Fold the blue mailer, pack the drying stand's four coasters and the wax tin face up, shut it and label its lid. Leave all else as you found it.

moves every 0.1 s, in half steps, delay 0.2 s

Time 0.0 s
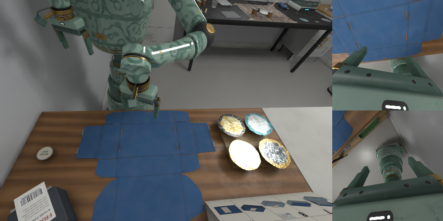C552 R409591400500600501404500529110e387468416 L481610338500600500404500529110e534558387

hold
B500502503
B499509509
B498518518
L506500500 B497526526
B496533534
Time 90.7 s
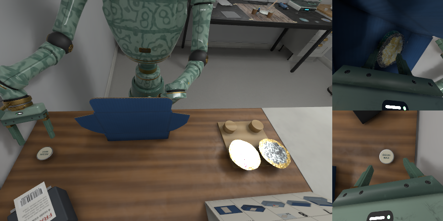C552 R390631313516586452406499466084e386590411 L479636345439578489423438486050e545599416

L526440507
L512476505
hold
hold
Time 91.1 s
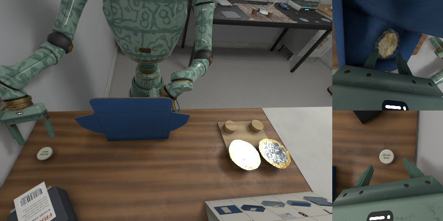C552 R390631313516586452406499466084e386590411 L483626346439579488422438487050e550598415

L546474485494484503492e522504514
L593452471492468506500
L620450471490460508500
L626462474490460508500
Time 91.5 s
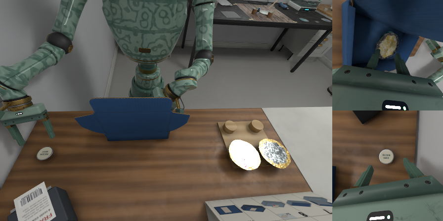C552 R390631313516586452406499466084e386590411 L489622343439578482424437482042e551598416

L629474476490462508500e556502551
L632484479490464508500e547502553
L635496482490466508500e542500552
L638504484493466507500e539498549
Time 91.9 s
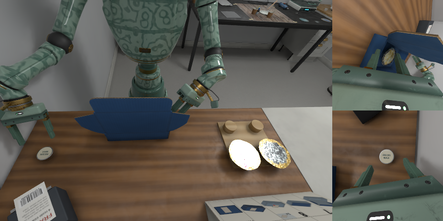C552 R390631313516586452406499466084e386590411 L516615338443572461435431467042e565598424

L638512484495468509500e532496542
L636520483495468509500e526496534
L636524483495470506500e520496523
L636528480496470507500e515494511
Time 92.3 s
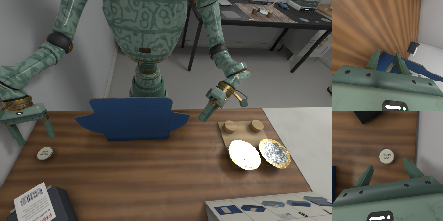C552 R390631313516586452406499466084e386590411 L541616335449568447447427457042e573597434

L635532476496470507500e511492497
L634536470496472507500e512488481
L630540466499472507500e509484463
L621538464499474507500
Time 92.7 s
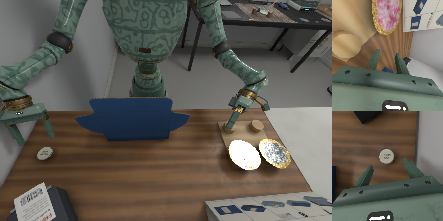C552 R390631313516586452406499466084e386590411 L570622331458563435462423450042e577596437

L575524476500482503500
L529508491
L501502499501498499500
L497500500
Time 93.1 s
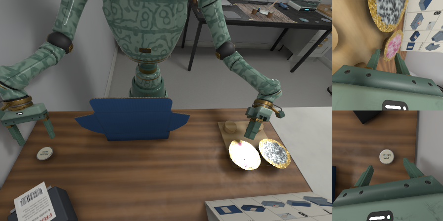C552 R390631313516586452406499466084e386590411 L593629324466561428474421445042e579592429

hold
L497502497
L488516481
L480532463
